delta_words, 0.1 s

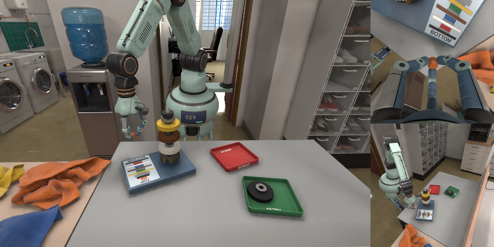R -197 365 619, 0 100 -1, -94 0 -34, 18, tips 0 -16 147, 16 9 147, -15 9 146. Base. Camera 480, 0 46 89, 100 0 0

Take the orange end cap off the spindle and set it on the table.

R left 13 down 27 away 9 cw 10 close 15t500506498i490494495m508496496 B500500500
